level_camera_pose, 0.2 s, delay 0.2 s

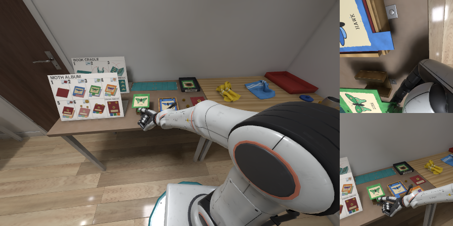R -191 515 537, -77 -3 64, -2 100 3, 0, tips 22 55 176, 25 74 178, 9 64 89, -14 61 80, -31 59 73. Base. Camera 594, 0 70 71, 100 0 0
R452629384423497564498600503000t500500500i500500500m500500500r500500500l500500500 B500500500

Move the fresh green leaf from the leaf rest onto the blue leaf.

R472625385422503563500600496000t503515495i502487495l501499500
